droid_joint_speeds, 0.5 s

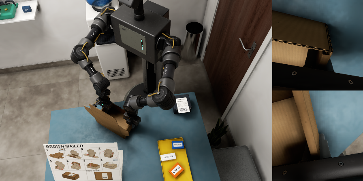R joints 92 -8 -122 80 -58 -3 -5, 532 21 19, 18 1 -98, 8 -100 0, 9. L joints 94 31 -126 107 -55 -16 -12, 512 251 20, 18 2 -98, -8 100 1, 9. Torso joints 799. Base. Camera 938 749 1489, -39 -37 -84, -61 79 -7

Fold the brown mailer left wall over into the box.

[0.00, 0.00, 0.00, 0.00, 0.00, 0.00, 0.01, 0.78, 0.00, 0.01, 0.00, 0.01, 0.01, -0.01, -0.01, 0.80, 0.001, 0.000, 0.000, 0.000]
